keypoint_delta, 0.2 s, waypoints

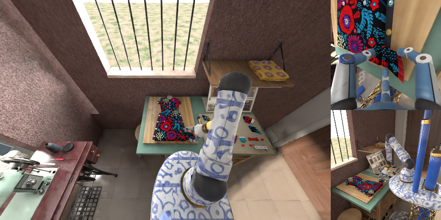R 184 766 378, -49 85 20, 79 53 -31, 58, tips 0 -36 146, 33 18 146, -34 18 146. Base. Head 0 52. Camera 829, 0 78 62, 100 0 0

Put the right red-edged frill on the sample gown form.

R498509499503500499495496502t500500499i497500499m503500499 B500500500 E501500
